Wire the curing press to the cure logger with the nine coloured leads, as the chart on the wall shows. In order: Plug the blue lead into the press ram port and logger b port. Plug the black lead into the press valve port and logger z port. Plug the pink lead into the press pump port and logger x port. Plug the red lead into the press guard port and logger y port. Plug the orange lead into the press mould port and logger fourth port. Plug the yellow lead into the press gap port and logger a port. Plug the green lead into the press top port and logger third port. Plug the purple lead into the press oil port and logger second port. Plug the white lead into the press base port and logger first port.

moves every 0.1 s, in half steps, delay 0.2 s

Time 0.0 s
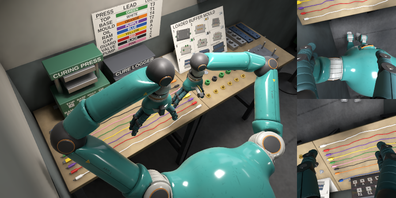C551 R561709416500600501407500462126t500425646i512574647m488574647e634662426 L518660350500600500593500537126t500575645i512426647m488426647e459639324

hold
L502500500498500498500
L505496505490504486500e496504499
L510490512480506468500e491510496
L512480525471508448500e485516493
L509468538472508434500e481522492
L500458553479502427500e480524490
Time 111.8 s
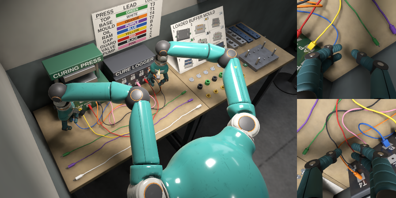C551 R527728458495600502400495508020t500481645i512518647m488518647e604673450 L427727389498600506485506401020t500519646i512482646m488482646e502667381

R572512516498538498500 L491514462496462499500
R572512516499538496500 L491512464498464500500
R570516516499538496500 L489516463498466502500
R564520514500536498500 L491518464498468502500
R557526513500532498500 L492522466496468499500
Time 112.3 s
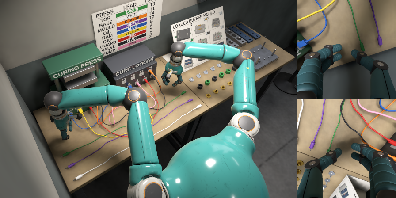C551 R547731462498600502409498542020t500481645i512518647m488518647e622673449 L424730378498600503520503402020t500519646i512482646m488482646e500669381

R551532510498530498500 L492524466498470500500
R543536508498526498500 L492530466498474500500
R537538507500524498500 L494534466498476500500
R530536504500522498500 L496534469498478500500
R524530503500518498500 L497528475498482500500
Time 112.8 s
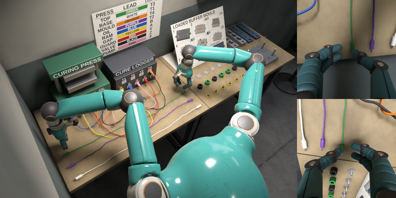C551 R562738465500600501426499567020t500481645i512518647m488518647e634676446 L421737369498600500547501412020t500519646i512482646m488482646e496673381

R516520503500512498500 L497518485500490500500
L499508494500496500500
hold
hold
R500514502500498502500t500502499i500498499m500498499e498496500 L500514500t500497499i500501500m500501500
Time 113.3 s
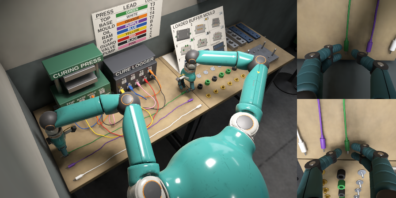C551 R567745465502600501436500577020t500481645i512518647m488518647e638677446 L421743364498600499558500419020t500519646i512482646m488482646e494676381

R500526502500496502500t500508497i500494498m500494498 L500528502t500491497i500505498m500506498
R500528502500496500500t500503499i500497499m500498499 L500532502t500497499i500502500m500502500
R500526500t500508497i500494498m500494498 L500526502t500491497i500507498m500507498e498510502
R500522500t500496502i500502501m500502501 L500522500t500504502i500499501m500499501e494502499
R500516500t500503500i500498500m500498500 L500516500e496504501
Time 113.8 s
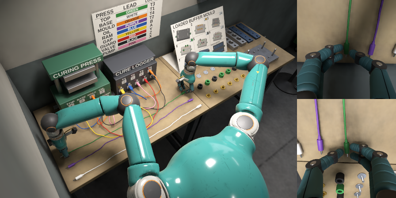C551 R567750466501600501434500575012t500486644i512515645m488514645e637678446 L420748364498600499558500419011t500514644i512485645m488485646e493679382

R500510500t500495503i500503502m500503502 L500510500
Rt500497501 Lt500503501i500498501
Rt500496501 Lm500498501
Rt500496501i500503501m500502500 Lt500503501i500497502
Rt500496501 Lm500497501
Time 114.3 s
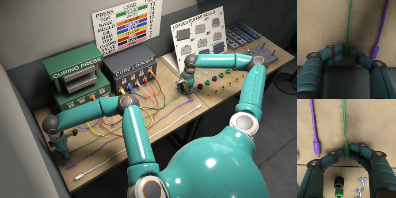C551 R567752466501600502434500575012t500486645i512514646m488514646e637679446 L420750364498600499558500419013t500516645i512486646m488485646e493680382

Rt500501501i500498501m500497501 Lt500497501i500501502m500502501
R502502500t500503501i500497501 L500504500t500495500i500503501m500504500
L500502500t500494500i500504501m500505500
R500502500t500505500i500495500m500494500 Lt500494500i500505500m500506500
R500500500t500500499i500497500m500498500 L502500500t500497499i500502499m500502499
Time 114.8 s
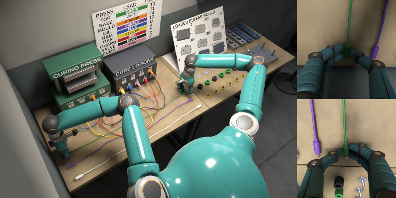C551 R567752466501600502434499575011t500485646i512513647m488513647e637679446 L420750364498600499558500419010t500514646i512487647m488487647e493680382

R500488500t500505498i500496498m500496498 L502486500498502500500t500493497i500505498m500505498
R498472500500498500500t500509496i500493497m500493497 L502470502498504500500t500489494i500508496m500508496
R488460500500490500500t500513495i500491496m500491496 L500458512500512500500t500487494i500509496m500509496
R475456501500480500500 L502456523500522500500i500510496m500510496
R463458501500472500500t500512495m500491496 L502458531500530500500m500510496
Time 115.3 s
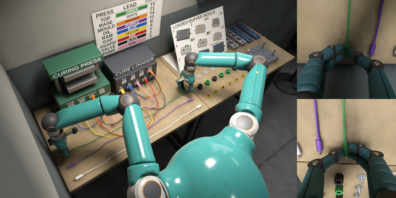C551 R567748466501600501433500574008t500486645i512511647m488511647e637678446 L421746364498600498556500417007t500512646i512488647m488488647e494678382

R457458502500468500500m500490496 L503460535500534500500
R453462501500466500500 L503462537500536500500
R451466501500466500500i500491496 L505466538500536500500
R451470501500466500500e456488508 L505472536502536498500e507480495
R453474499500466500500 L505476536502538498500e509480496
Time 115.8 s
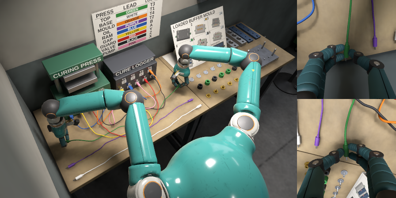C551 R556737466501600502415500553007t500487645i512511647m488511647e629676448 L421735373497600499530500404007t500512645i512488647m488488647e497673381

R453478499502466500500 L505480536500538500500e509486498
R453482499502466500500 L507482536500536500500e511488498
R453484499500464502500 L508484534502536500500
R454488497500464502500 L508486534502536500500
R454488497500466500500 L508488534500536500500
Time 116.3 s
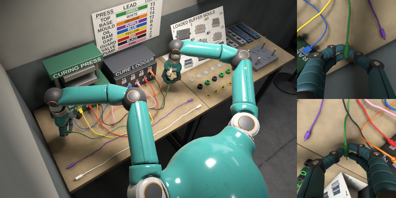C551 R544731467500600503403500524007t500487645i512511646m488511647e617674450 L423729383497600500496500400007t500512645i512488647m488488647e500669381

R454490497502466500500 L508488534500538500500
R456490498502466500500 L508490534500538500500
R456490498500466500500 L508490534502536500500
R454488497500466500500 L508490532502536500500
R454490497500464500500e454494493 L508488534500538500500
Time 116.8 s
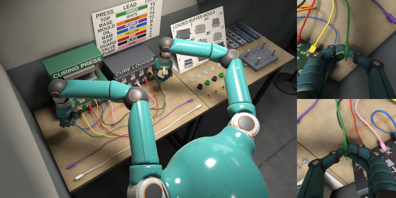C551 R531728466500600503400500492007t500487645i512511646m488511647e606674450 L425726392496600502462500408007t500512645i512488647m488488647e501667380

R456490498502464502500 L508490534500538500500
R456490498502466502500 L506490534500536500500
R455492500500468500500 L506492534500534500500
R457496502500470500500 L504498533502532500500
R462510509500474500500 L498510532502526498500
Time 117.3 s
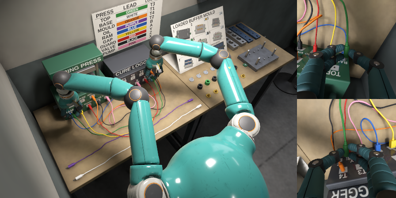C551 R519725466498600503408500460007t500487645i512511646m488511647e594674449 L427723401496600503433500426007t500512645i512488647m488488647e502666380

R468522516502480500500 L492520529500522500500e480506498
R476528518502486500500 L489526526500516500500
R485524515500492502500 L488524520502510500500
R492514509500496502500 L492516511
hold
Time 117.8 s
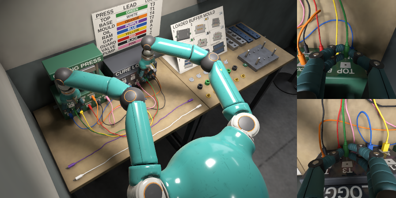C551 R510730469498600502418500443007t500487645i512511646m488511647e582678447 L426727409497600504419500442007t500512645i512488647m488488647e497668380

R500500500 L500500500500500500500
hold
R500500502t500514494i500489496m500489496 Lt500486494i500512495m500512495
R499498506t500520490i500485493m500484493 L495500505t500480490i500517493m500517493
R496498511500502498500i500484493 L492498509m500517492
R494498511t500521490 L490498510t500479489
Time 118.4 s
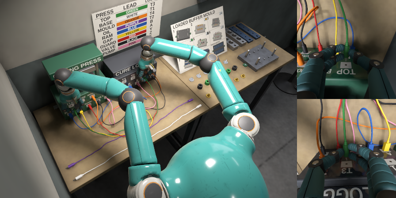C551 R510730470498600503418500442006t500487645i512511647m488511647e582678447 L425728410497600504418500442006t500512645i512488646m488488647e497669380

R494500509t500520490m500483493 L492500509
R495500507 L495500507
R497500506 L497500506
R497500504 L497500504
R497500506 L497500504
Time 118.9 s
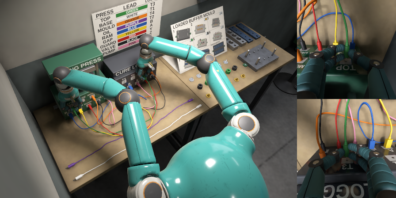C551 R508730472499600503418500443006t500488645i512511646m488511647e579679446 L423728412497600504418500442005t500512645i512489647m488489646e493670380

L497500504
hold
hold
R497502504 L502502498500498500500
R497502506 L505502495500496502500
R497502506 L503502496
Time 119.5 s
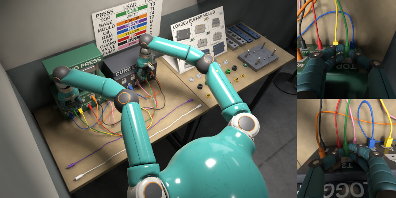C551 R508730473498600503418500443006t500488645i512511646m488511647e578679445 L423728413497600504418500442005t500512645i512489647m488489646e493670379

R497500507
R495502507 L497500504
R495502507 L497500506
L497500506
L495502505
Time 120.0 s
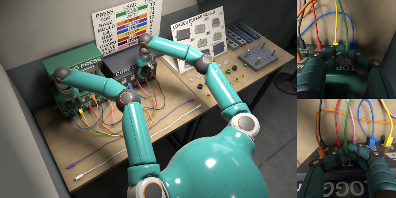C551 R507730474499600503418500443006t500488645i512511647m488511647e577679445 L423728412496600504419499441005t500512645i512489647m488489646e494670380

hold
Lt500480490i500517492
hold
hold
R499502504t500510496i500491497m500491497 L497502506
R500502500t500501500i500499500m500499500 L495502507
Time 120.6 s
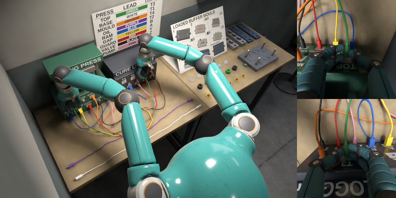C551 R507730474499600503418500443006t500488645i512511647m488511647e576679445 L423728413496600504419499441005t500512645i512489647m488489646e493671380

Rt500498500i500501500m500501500 L495502507
R500502500498500500500t500497500i500503500m500503500 L495502505
R502504498498494500500t500497499i500504499m500504499e504492499 L495502507
R503506496500488500500e510494502 L493502507
R503504494500486500500
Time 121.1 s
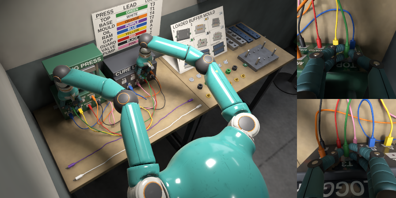C551 R508730474498600502418500442011t500485645i512513647m488513647e577679445 L422728414496600504419499441005t500512645i512489647m488489646e492671379

R503506494500486500500m500502500
R503502496
hold
Rt500499501
R498502502 L495502507
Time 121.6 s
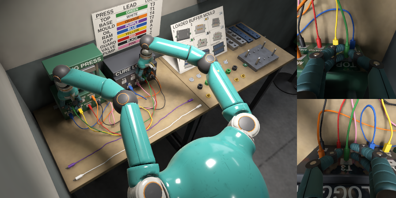C551 R509731472498600503425500434016t500484645i512516646m488516647e579679446 L422728414497600504419499441005t500512645i512489647m488489646e491671379

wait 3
R498504502
hold
R497502504
hold
R498502502
hold
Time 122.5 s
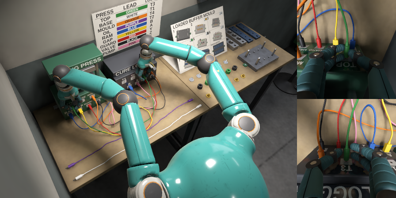C551 R509731472498600503424500434017t500483646i512516646m488517647e579679446 L422728414497600504419499441005t500512645i512489647m488489646e491671379

hold
Rt500506500i500496501m500495500 Lt500490496i500509496m500509497
Lt500501500i500501500m500501500
Rt500506500i500495500m500494500 Lt500502500i500499500m500499500
Rt500501500i500494500m500494500 Lt500502500i500497500m500497500
Rt500505498i500496498m500496498 Lt500503500i500496500m500496500
Rt500514494i500490496m500490496
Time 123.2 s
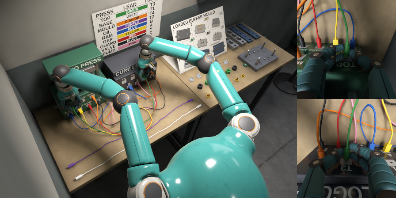C551 R509731472498600503424500434009t500487646i512513647m488513647e579679446 L422728414496600504419499441009t500514646i512487647m488488647e491671379

Rt500523488i500485492m500485492 Lm500496500
Rt500525486i500481491m500482491
R497500504t500524487 L499502506m500496500
R495500507i500482492m500482492 L502502502
R492498511 L504500503m500496501
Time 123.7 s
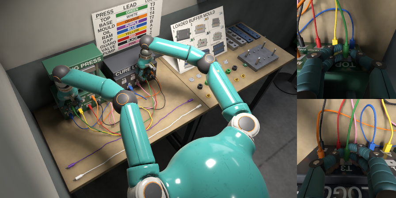C551 R509731472498600503424500434005t500489645i512511646m488511646e579679446 L422728414496600504419499441014t500516646i512484647m488486646e491671379

R489498514 L502500502
R489498516 L502502500500504500500
R489500516 L503504494500510498500
R489500514 L506504491498514498500m500501500
L506504491498516500500m500502500
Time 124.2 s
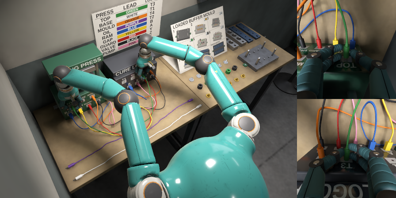C551 R508731474499600502425500434005t500489645i512511646m488511646e577679445 L423728413496600505418500443016t500516646i512484647m488482647e492671380

L503504496498512500500t500501500
L500504500
hold
hold
hold
hold
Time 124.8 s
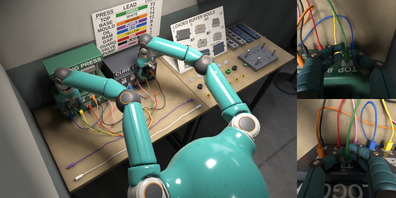C551 R508731474499600502425501434005t500489645i512511646m488511646e576679444 L424728411497600504413499451016t500517646i512484647m488484647e494670380

hold
L495504505
L495506505
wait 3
Lt500494500i500506500m500505500
hold
Lt500494500i500506500m500505500
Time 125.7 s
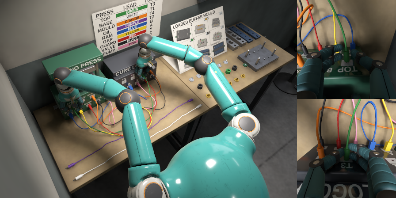C551 R508731474499600502425501434005t500489645i512511646m488511646e576679444 L424729412497600504413499451016t500517646i512484647m488484647e493670380

Lt500499500i500506500m500505500
Lt500491496i500507497m500506497
Lt500482492i500514494m500513495
Lt500474486i500520490m500519491
hold
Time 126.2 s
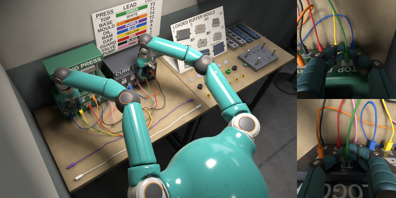C551 R508731474499600502425500434005t500489645i512511646m488511646e576679444 L424728412497600504413499451007t500513646i512490647m488488647e494670380

R490500512
R492500509 L497500504
R495500505 L495500503
R498500502 L493500507
R498500500 L492500511
R498500498 L489500514
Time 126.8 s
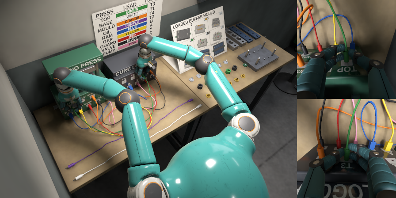C551 R508731474499600502425500434005t500489645i512511646m488511646e577679445 L424728411498600504413500451005t500511645i512490647m488489647e493670380

L489500516
L489500514
L489500516
hold
L489500514504502503500
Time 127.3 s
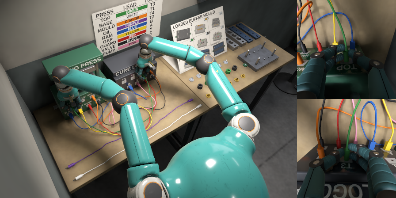C551 R508731474498600503424500435005t500489645i512511646m488511647e578679445 L423728413498600503413500450005t500511645i512490647m488489647e490672379

hold
hold
Rt500522488i500483492m500483492 L492500511
R498500500t500513493i500490495m500490495 L495500507
Rt500501499i500500499m500500499 L497500506
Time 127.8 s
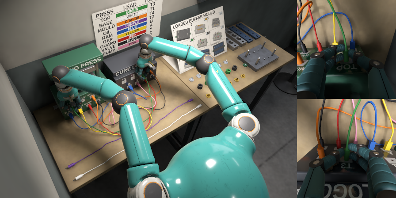C551 R508731474498600503424500435005t500489645i512511646m488511647e578679445 L423728413498600503413500451005t500511645i512490647m488488647e491671379

R498500502t500494500i500505500m500505500 L500500502
Rt500494500i500506500m500505500 L500500502
Rt500495500i500505500m500505500 L500500502
Rt500498500m500502500
Ri500501500
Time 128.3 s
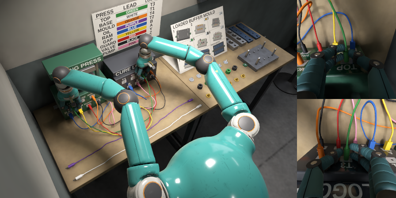C551 R507731474498600503424500434015t500483645i512515646m488516646e578679445 L423728413498600504413500451005t500511645i512490647m488489647e492671380

Rm500499500
Ri500499500
hold
hold
R500500498
R502500498
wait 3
Lt500479489i500517492m500517493
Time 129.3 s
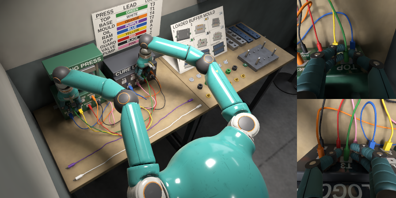C551 R508731474498600503425500434017t500482645i512516646m488516646e578679445 L423728413497600504413500451005t500511645i512490647m488488647e492671379

Lt500489495i500508496m500508496
Lt500501499i500498499m500499499
L500500500t500506500i500494500m500495500
Lt500506500i500494500
Lt500506500i500495500m500496500
L500500500t500502500i500498500m500499500
hold
R500490498 L500490498t500499500i500501500
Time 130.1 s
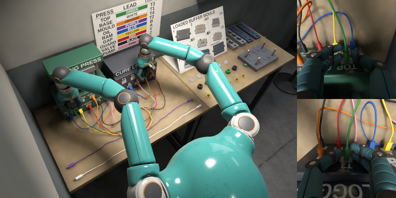C551 R508731474498600503424500434017t500482645i512516646m488516646e578679445 L423728413497600504413500451018t500518645i512483647m488483647e492671380

R503472494 L503472494
R514462490500508500500 L505464485500492500500
R529466485500518500500 L510468471500482500500
R543478480500528500500 L512478460500472500500
R549486479500534500500e559480513 L513486454500466500500e531478500
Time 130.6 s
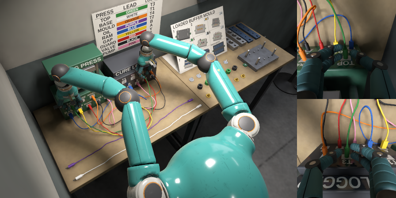C551 R510725472498600503422500438017t500482645i512516646m488516646e579677445 L423723410497600504415500448017t500518645i512484647m488484647e493668379

R553494480498538500500 L509494451498464500500
R552500482498538500500 L507500451498462500500
R554508484498538498500 L505508452498462500500
R552510485498538498500 L504510456498464500500
R552512485500538500500 L502510456500462500500
